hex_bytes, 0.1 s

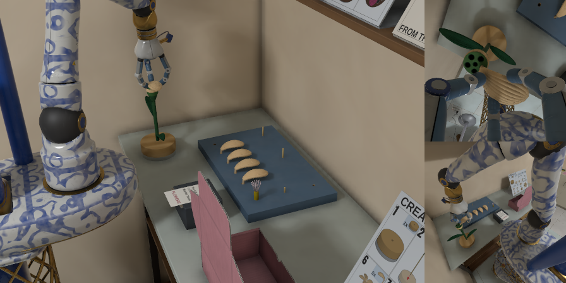R -218 678 1614, 1 100 6, 33 5 -94, 34, tips 0 -22 145, 24 11 146, -24 11 146. Base. Camera 958, -2 49 87, 100 4 0

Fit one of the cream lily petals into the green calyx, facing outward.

7FE7FC7DD800800800B8A8007E98018068128007FA812800800800800
